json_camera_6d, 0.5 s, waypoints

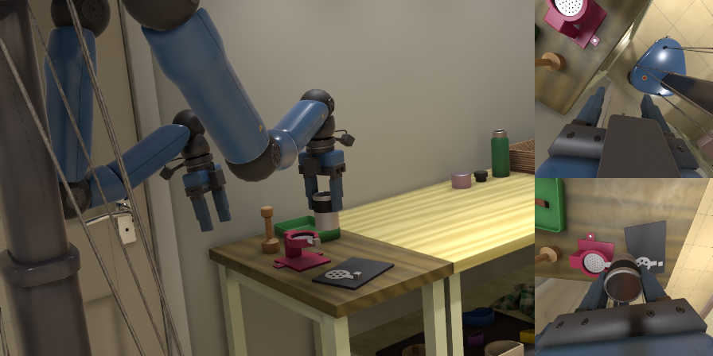R 130 59 1571, 11 97 21, 77 5 -64, 54. L -117 98 1588, 26 96 12, -47 24 -85, 66. Base. Camera 553, -10 -97 -21
{"right": {"position": [0.130, 0.059, 1.571], "rotation": [0.634, -0.227, 0.739, 0.766, 0.054, -0.640], "gripper": 0.054}, "left": {"position": [-0.117, 0.098, 1.588], "rotation": [0.842, -0.161, -0.514, -0.473, 0.236, -0.849], "gripper": 0.066}, "base": [0.000, 0.000, 0.000]}

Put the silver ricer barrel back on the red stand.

{"right": {"position": [0.076, 0.067, 1.623], "rotation": [0.515, -0.234, 0.824, 0.851, 0.023, -0.525], "gripper": 0.044}, "left": {"position": [-0.116, 0.098, 1.589], "rotation": [0.842, -0.157, -0.515, -0.475, 0.236, -0.848], "gripper": 0.066}, "base": [0.000, 0.000, 0.000]}
